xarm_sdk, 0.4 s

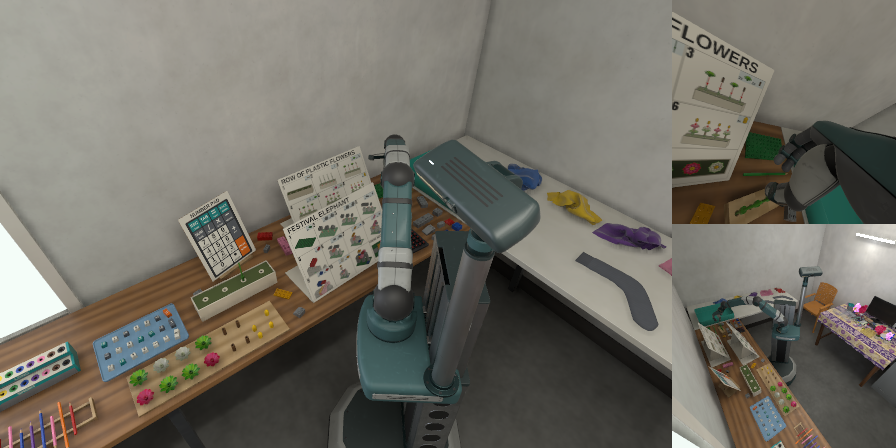R 42 -728 219, 0 1 -100, -5 -100 -1, 25, tips 15 27 124, 24 67 125, 7 67 125. Base. Camera 151 690 1192, 6 -75 -66, -100 -6 -3
arm.set_servo_cartesian([42.5, -727.5, 218.7, -179.7, -0.1, -2.8])
arm.set_gripper_position(222)
arm.move_thumb(15.3, 26.7, 123.9)
arm.move_index(23.9, 66.5, 125.1)
arm.move_middle(6.5, 67.2, 125.4)
base.move(0.0, 0.0, 0.0)

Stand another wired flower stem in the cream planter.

arm.set_servo_cartesian([-25.4, -756.7, 195.0, -180.1, 0.3, -7.5])
arm.set_gripper_position(221)
arm.move_thumb(15.3, 26.2, 123.9)
arm.move_index(23.6, 66.9, 124.9)
arm.move_middle(6.5, 67.2, 124.9)
base.move(-0.1, 0.0, 0.0)
